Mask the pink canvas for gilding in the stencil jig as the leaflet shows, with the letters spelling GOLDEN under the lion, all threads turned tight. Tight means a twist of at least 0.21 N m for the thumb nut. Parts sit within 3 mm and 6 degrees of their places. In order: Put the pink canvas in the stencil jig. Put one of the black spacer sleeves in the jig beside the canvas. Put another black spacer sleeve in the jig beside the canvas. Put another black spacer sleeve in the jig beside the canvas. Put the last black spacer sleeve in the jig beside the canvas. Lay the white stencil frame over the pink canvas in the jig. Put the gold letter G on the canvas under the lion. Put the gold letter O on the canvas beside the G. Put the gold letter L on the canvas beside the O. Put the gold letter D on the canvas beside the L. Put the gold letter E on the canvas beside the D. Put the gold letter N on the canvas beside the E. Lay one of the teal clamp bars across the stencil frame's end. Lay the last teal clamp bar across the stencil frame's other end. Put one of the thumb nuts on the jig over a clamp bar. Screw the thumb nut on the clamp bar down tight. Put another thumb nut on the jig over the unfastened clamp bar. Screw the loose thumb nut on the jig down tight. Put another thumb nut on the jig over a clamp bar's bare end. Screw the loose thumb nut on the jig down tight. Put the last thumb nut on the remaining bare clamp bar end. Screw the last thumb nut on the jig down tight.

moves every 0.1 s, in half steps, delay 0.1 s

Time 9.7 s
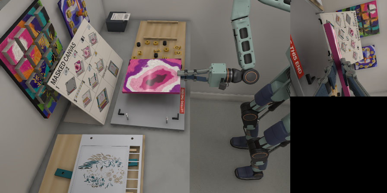C552 R531675409401507515492400497014e588602452

R491508421
R493520448
R496528473501498503500
R500534493
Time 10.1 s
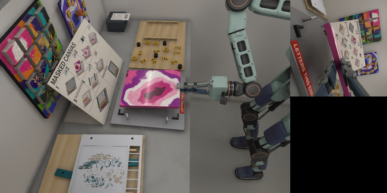C552 R529679397401507514492400496014e583609443

R501532498
R500520500
hold
hold
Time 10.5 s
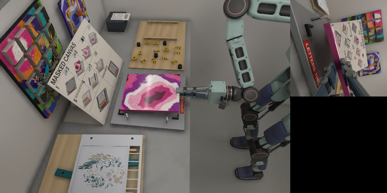C552 R529684396401507514492400496014e582613442

hold
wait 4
R499502502499502502500
R497506501500502500500
R496508500500502500500
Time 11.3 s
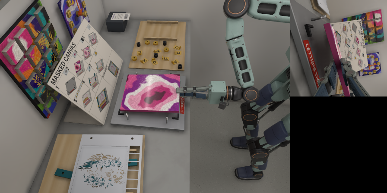C552 R529684396401507515492400496014e582613442

R497510501e500512504
R498510499
R499508497
R500506496
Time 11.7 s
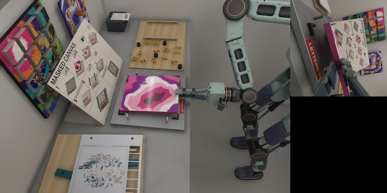C552 R529686396401508515492400496014e582615442

R500506496499500502500
R499504497496500502500
R498506499494500501500
R499508502494500501500
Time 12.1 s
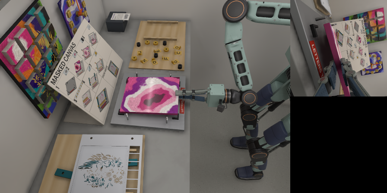C552 R529688395401508515492400498014e582617441

R498508503496500502500
R497504505
R498500503499500502500
hold
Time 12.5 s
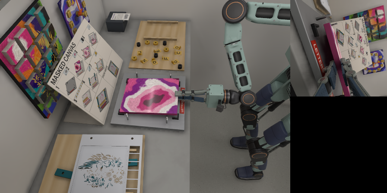C552 R528689396401508515492400501014e582618442

hold
hold
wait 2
R500500500500500500510
R500500500500500500509
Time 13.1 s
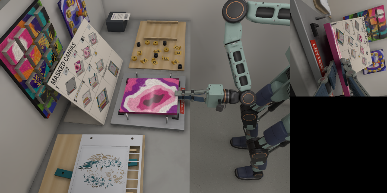C552 R528689396401508515492400501014e582618442

hold
hold
R500500500499500497504
R500498500499500490500
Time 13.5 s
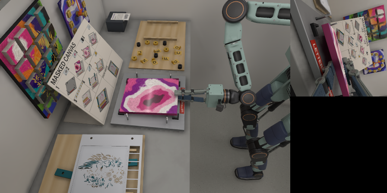C552 R528689396402508515492400501023e582617442

R499496502498500480512
R498494503497500472500e516448531
R497496501496500469500
R497496501494500468500
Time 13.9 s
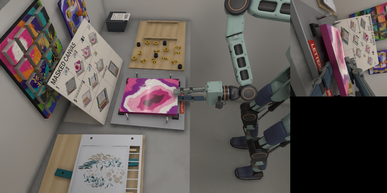C552 R528688397404525515475403503036e585607448

R494496501495500466508e523436527
R494494501495500466500
R494496501495500466500
R494498501496500469500e524444515
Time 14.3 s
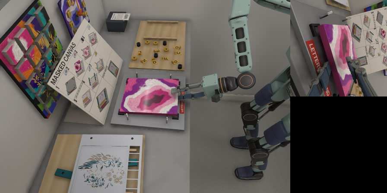C552 R526688397413548514452412507044e590593452

R494498501497500472500
R496496502497500479500
R497496501497500486500
hold
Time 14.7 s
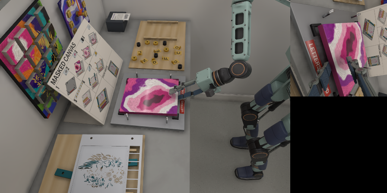C552 R526687397424564512437423509044e593585453

hold
hold
R501500498
R507500497
R512500496e500504504
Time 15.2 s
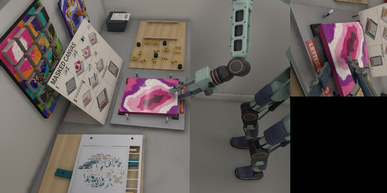C552 R526687397425565512436424510044e593585453

R515498498e501504506
R515498498
R515498498
R518490497500500496500
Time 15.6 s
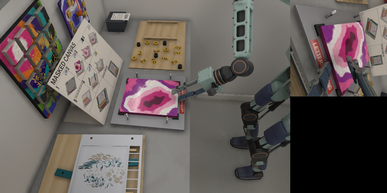C552 R529687396425565512436424510044e594585454

R518478497497498493500
R506458499487494501500e538470534
R495446504479488508488e558476561
R501440517476486508500e580470575
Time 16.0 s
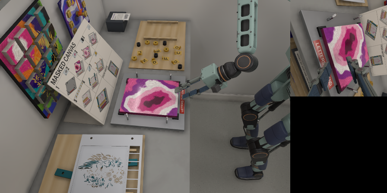C552 R531680396425566506435425512044e601578460

R517444530476486504500e598462577
R527464543475488494500e609464571
R532484554475492484500e608464557
R539496558479494477500e596440521
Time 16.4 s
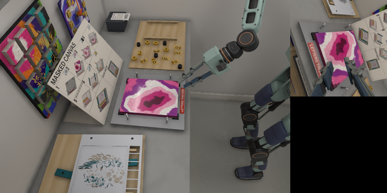C552 R535670403426566487433428520032e623570475

R546502558485494471500e575404472
R556508557492494464500e546376413
R561510553500494460500
R556506543505496463500
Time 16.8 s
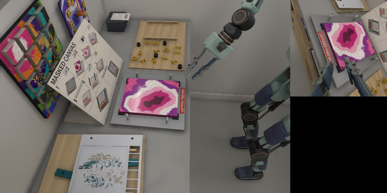C552 R546671416443579477418448523032e634547459

R548502536509498468500
R547502534512498470500e476448362
R557506536515498465500e481468388
R576514544521500456500e480482404
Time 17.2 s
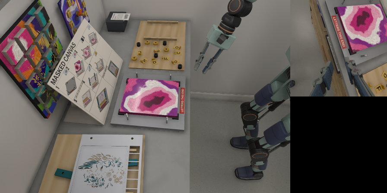C552 R557672424464591481407468518032e631534431

R584516544525500454500e476492418
R581516540526500455500
R566514530524500463500
R535510515516500479500
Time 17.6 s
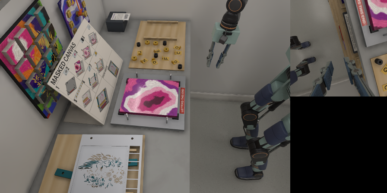C552 R575675433495600496401496516032e626533418

R510504504
R500502500501498498500
R498502499
hold
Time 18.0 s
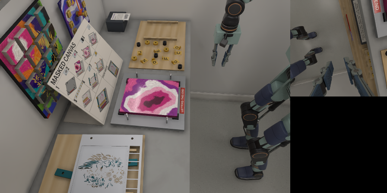C552 R577676434501600500401500515032e625534417

hold
hold
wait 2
B503499500
R501500498 B512497500
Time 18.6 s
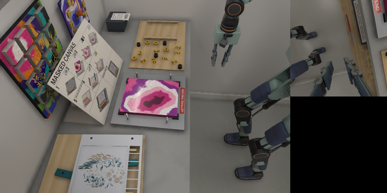C552 R577676434501600500401501515032e625534417

B526493500
B540489500
B550485500
B555484500
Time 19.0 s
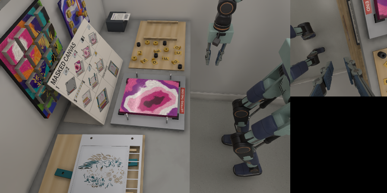C552 R565676438500600500401500515032e610534423

B555484500
B551485500
R500500500 B543487500
B532491500
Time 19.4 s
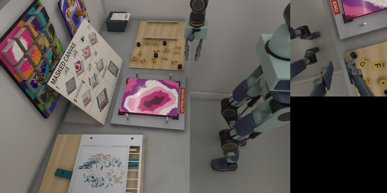C552 R543676448501600500401501515032e589534432

B518495500
hold
hold
hold
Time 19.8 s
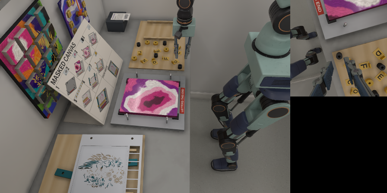C552 R536676451501600500401501515032e584534434

hold
hold
hold
R498518499
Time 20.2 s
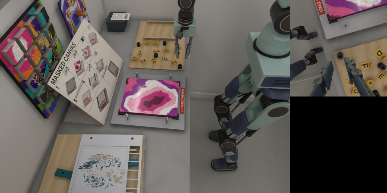C552 R536676450501600500401501515032e584534434

R496536500
R494546501500498500500
R494548501
R496544502
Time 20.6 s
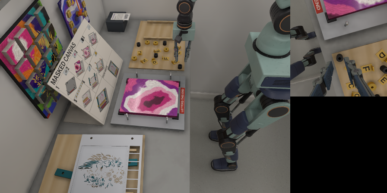C552 R536684450501600500401501514032e577539436

R497536501499500502500
R498530499
R500526500
R500516500
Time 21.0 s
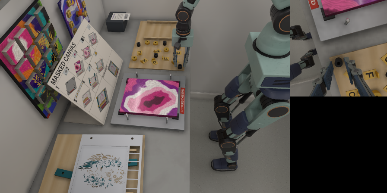C552 R535691451500600500401500514032e571543438

hold
hold
R500500500500500500481
R500500500
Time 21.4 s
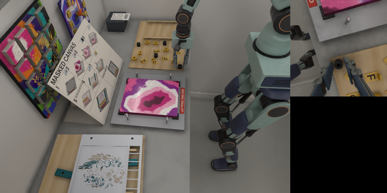C552 R535693451500600500401500514032e571543438

hold
hold
hold
hold
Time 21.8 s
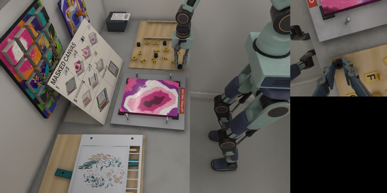C552 R535693451500600500401500514021e571543438

R500496500
R500478500
R498458499
R494440491
R486432477
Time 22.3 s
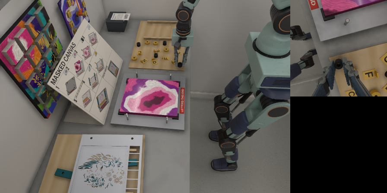C552 R535686450500600500401500514021e577538436

R471446456
R458468435
R453488428
R455498429
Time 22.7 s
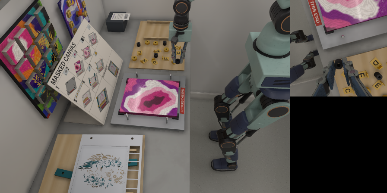C552 R528676440500600500401500514021e579536429

R464506444
R476510463e482512477
R487506483e491506485
R496502495e498500496
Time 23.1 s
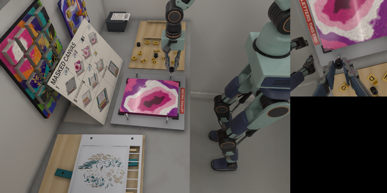C552 R521678429501600500401501514021e575539424

Re501500503
hold
hold
hold
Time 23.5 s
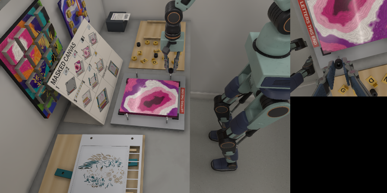C552 R521678429500600500401500514021e576539424

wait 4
R502498501
hold
hold
hold
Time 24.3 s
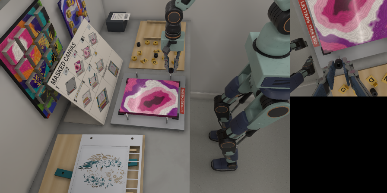C552 R521677429500600500401500514021e576538424

R500502500
R498504499
R497508498
R498510499
R500512500
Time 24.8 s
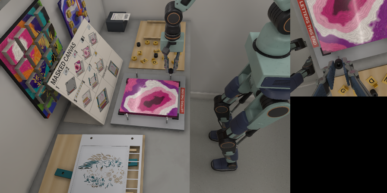C552 R521679429500600500401500514021e575539424

R500510500
R500510500
R500510500
R500512500
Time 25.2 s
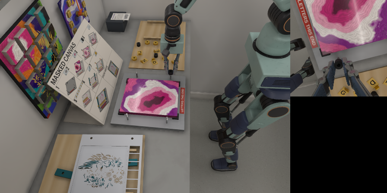C552 R521681429500600500401500514021e573540424

R500512500
R500510500
R500510500
R500510500
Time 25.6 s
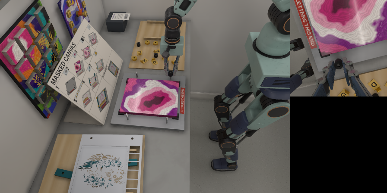C552 R521684429500600500401500514021e571542425

R500510500
R500510500
R500512500
R500512500
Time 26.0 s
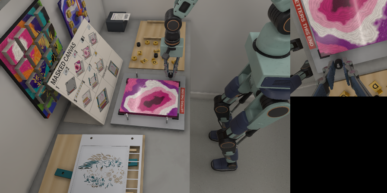C552 R521686429500600500401500514021e570543425

R500510500
R500510500
R500510500
R500510500
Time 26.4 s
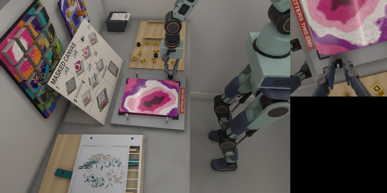C552 R521688429500600500401500514021e568544425

R500510500
R500510500
R500506500
hold
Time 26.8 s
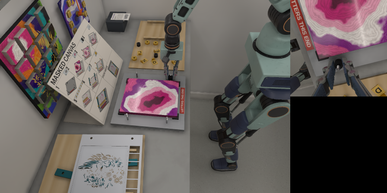C552 R521690429500600500401500514021e567545425

hold
R500500500500500500511
hold
hold
hold
